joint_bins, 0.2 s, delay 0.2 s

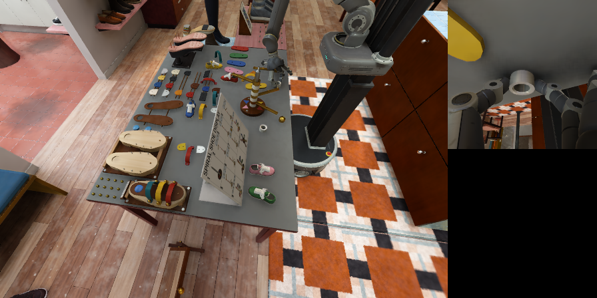R joints 24 50 5 125 0 35 93, 346 -49 24, -33 28 -90, -64 -77 0, 37, tips 0 -32 176, 30 115 165, 0 28 178, -30 119 161. Torso joints 826. Base. Camera 616 1067 858, 6 -54 -84, -100 -8 -1

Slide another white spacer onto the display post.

120 111 129 128 125 147 128 37 128 128 128 128 127 129 128 128 128 128 124 130 128 128 128 128
